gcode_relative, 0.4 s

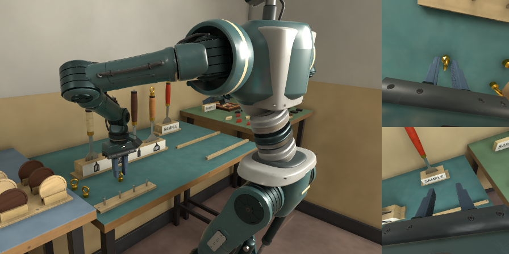R 474 -331 207, 87 -7 -50, -9 -100 0, 42. L 413 243 33, 0 0 -100, 6 100 0, 24. Base. Camera -373 782 502, 62 -72 -30, -75 -66 4

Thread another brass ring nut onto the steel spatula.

T2 G91 G1 X-0.5 Y0.6 Z-2.1 A0.0 B0.0 C0.0 S0.0
